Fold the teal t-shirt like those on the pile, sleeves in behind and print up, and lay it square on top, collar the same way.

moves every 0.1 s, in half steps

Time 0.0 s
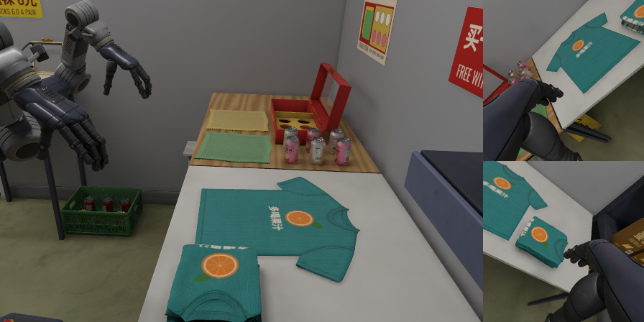C525 R425577414500600500599500486096t515488623i521606624m504606625r487607622l472604602e378584456 L418578530500600500401500514096t515512623i521394624m504394625r488393622l472396602e360580580

R496500498 L496498498
R496496498 L496494498
R498484499e500486500 L499484497e502486501
R499470497e500472500 L499472497e502472501
R497462497e500462500 L496462498e500462500
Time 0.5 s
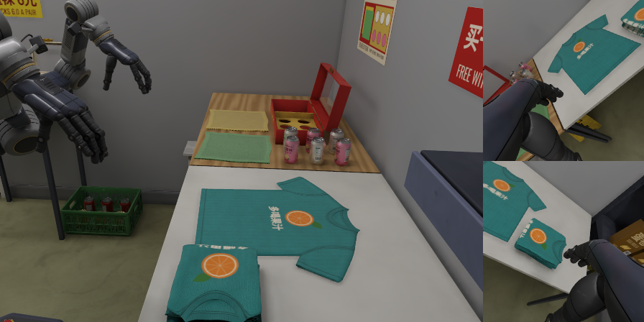C525 R425572414500600500599500486096t515488623i521606624m504606625r487607622l472604602e378581456 L419574530500600500401500514096t515512623i521394624m504394625r488393622l472396602e360576580

R497454497e501456498 L496452498e501456498
R496448498e502452496 L497446497e503454497
R496456498e501460498 L497456497e503460499
R499460497e500462500 L498458499e503462499
R499462497e500464500 L498462499e502464501
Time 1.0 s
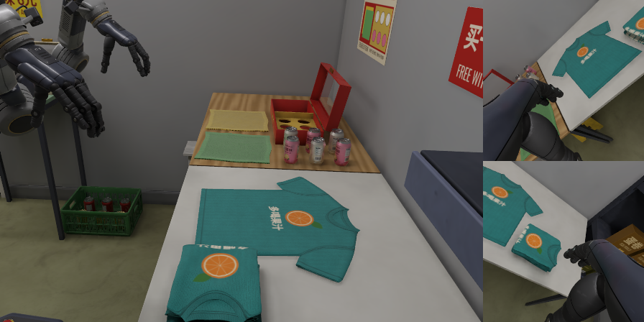C525 R425560414500600500599500486096t515488623i521606624m504606625r487607622l472604602e378569455 L419561530500600500401500514096t515512623i521394624m504394625r488393622l472396602e360564579

R496462498e500462500 L496462498e500464500
R496464498e500466500 L496464498e500466500
R496464498e500466500 L497462497e502466501
R497462497e500462500 L497460497e502462501
R497460497e500460500 L497458497e500460500
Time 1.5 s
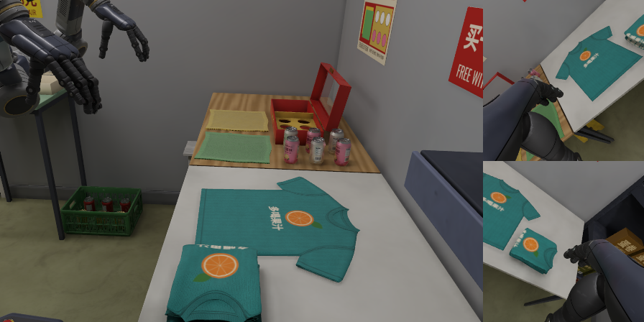C525 R425549414500600500599500486096t515488623i521606624m504606625r487607622l472604602e378558455 L418551530500600500401500514096t515512623i521394624m504394625r488393622l472396602e360554579

R496462498e500464500 L498462499e500464500
R498464499e500466500 L498464499e500466500
R498470499e499470502 L496470498e499470502
R496480498e498480504 L496480498e498478504
hold
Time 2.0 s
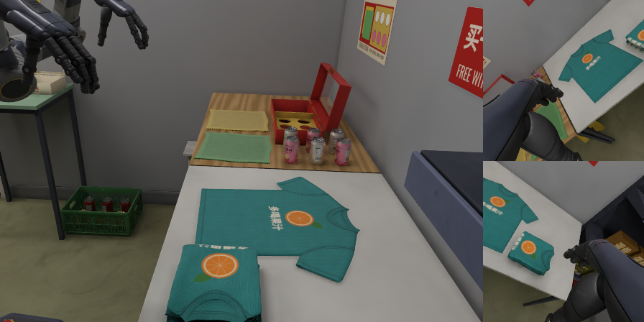C525 R425541414500600500599500486096t515488623i521606624m504606625r487607622l472604602e378549456 L418543530500600500401500514096t515512623i521394624m504394625r488393622l472396602e360545580

hold
R499500497
hold
hold
B501501499
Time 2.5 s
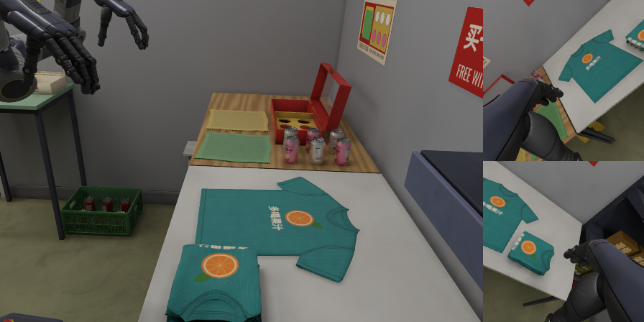C525 R425542414500600500599500486096t515488623i521606624m504606625r487607622l472604602e378550456 L418543530500600500401500514096t515512623i521394624m504394625r488393622l472396602e360545580

B505505493
L499498497 B513512483
B521520473
B528527464
B534532456
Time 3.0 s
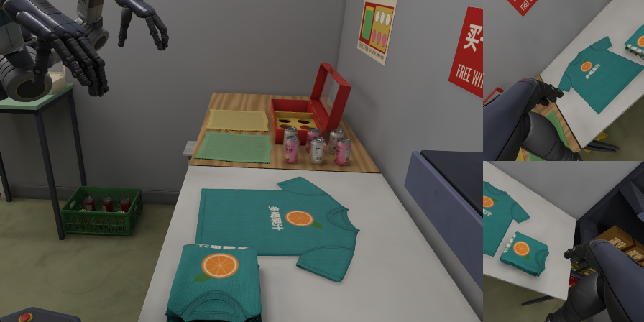C525 R431542411500600500597500477096t515488623i521606624m504606625r487607622l472604602e387550457 L436543527500600500403500523096t515512623i521394624m504394625r488393622l472396602e379545582

B539536450
B543540445
B546542441
B548543438
B549543438
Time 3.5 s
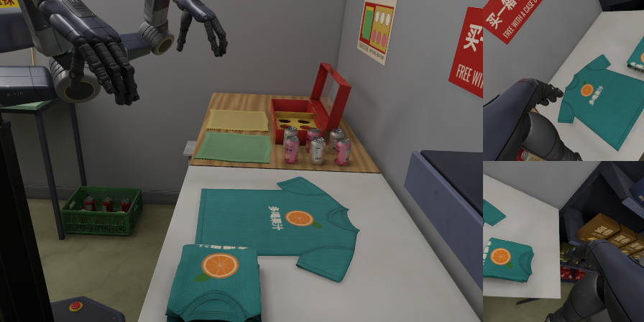C525 R447542403500600500590500456096t515488623i521606624m504606625r487607622l472604602e413550458 L478543515500600500410500544096t515512623i521394624m504394625r488393622l472396602e432545582

B548543439
B546542441
B542539445
B537535451
B532530458
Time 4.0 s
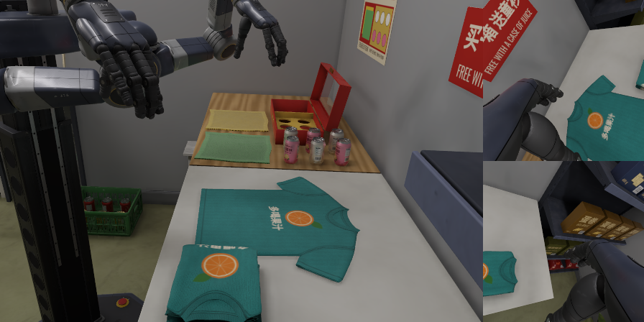C525 R460542392500600500578500438096t515488623i521606624m504606625r487607622l472604602e438549453 L513543495499600500422499562096t515512623i521394624m504394625r488393622l472396602e484545569

B526524466
B519518475
B512512484
hold
hold
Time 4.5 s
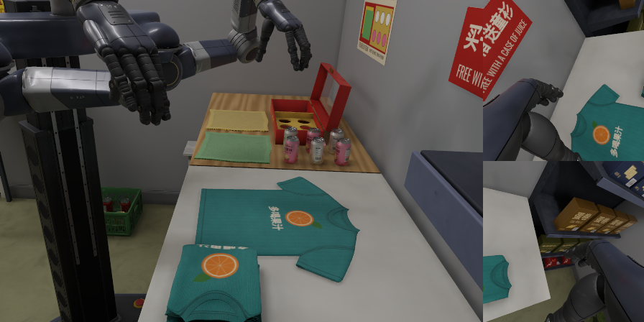C525 R463542388500600500574500433096t515488623i521606624m504606625r487607622l472604602e448549449 L524543487499600500426499567096t515512623i521394624m504394625r488393622l472396602e503544562

hold
hold
hold
hold
hold
